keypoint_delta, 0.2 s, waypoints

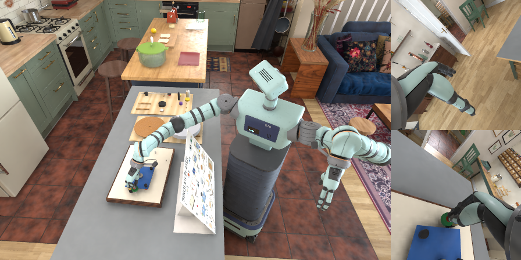R -290 991 670, -1 100 2, -60 1 -80, 0, tips 13 35 104, 19 40 105, 5 39 104. L 429 700 443, 0 100 0, 36 0 93, 81, tips 13 10 103, 18 -89 104, 3 -90 105. Base. Camera 1089, 1 68 74, 100 -1 0

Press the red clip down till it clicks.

R498471504500499498498499500t501509496i499497498m500498498 L498499500501501500501500500 B500500500
